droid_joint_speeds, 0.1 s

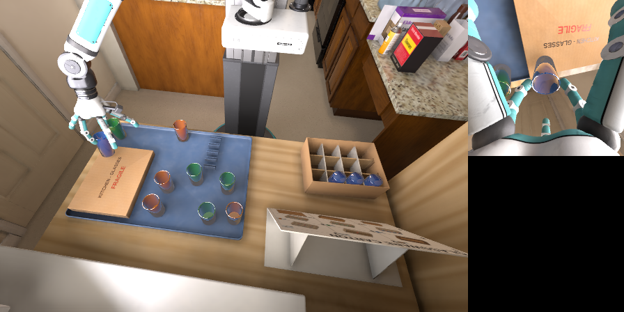R joints 49 58 75 21 37 -9, 553 -492 939, 29 -1 -96, 53 -83 17, 158, tips 0 -118 127, 111 -36 129, 21 28 153, -69 95 129, -34 -10 153. Torso joints 806. Base. Camera 986 47 1552, -56 -6 -83, -14 99 2

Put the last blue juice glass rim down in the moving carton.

[-0.02, 0.00, 0.09, 0.04, -0.08, -0.03, 0.00, 0.000, 0.000, 0.000, 0.000, 0.000, 0.000, 0.000, 0.000, 0.000, 0.000, 0.000, 0.000, 0.000, 0.000, 0.000, 0.000, 0.000, 0.000, 0.00]
